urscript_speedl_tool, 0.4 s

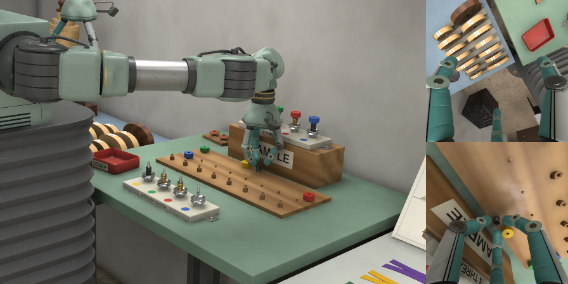R 137 516 1522, 0 100 0, -95 0 31, 24, tips 0 -20 146, 17 10 146, -17 10 146. L -345 299 1702, 0 100 0, 67 0 -75, 142, tips 0 82 147, 71 -41 147, -71 -41 147. Base. Camera 559, 1 30 95, 100 -4 0

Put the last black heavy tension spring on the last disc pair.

speedl(in_tool([0.000, 0.000, 0.017, 0.00, 0.00, 0.00]), a=5) # right
rq_move(212) # right
set_thumb([0.000, 0.000, 0.000]) # right
set_index([0.000, 0.000, 0.000]) # right
set_middle([0.000, 0.000, 0.000]) # right
speedl(in_tool([0.000, 0.000, 0.000, 0.00, 0.00, 0.00]), a=5) # left
rq_move(0) # left
set_thumb([0.000, 0.000, 0.000]) # left
set_index([0.000, 0.000, 0.000]) # left
set_middle([0.000, 0.000, 0.000]) # left
set_base([0.000, 0.000, 0.000])
